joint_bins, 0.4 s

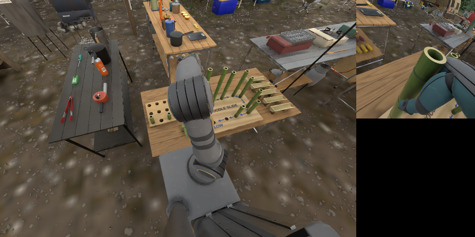R joints -47 22 -64 108 -7 25 73, 545 -123 341, 36 12 -93, 36 -93 2, 38, tips 12 13 105, 18 63 106, 4 63 106. Torso joints 580. Base. Head -17 59. Camera 5 139 817, 50 -15 -86, -29 -96 0

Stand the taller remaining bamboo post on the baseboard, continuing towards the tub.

124 123 124 127 125 133 128 128 128 129 128 127 127 127 128 128 128 128 128 128 128 128 128
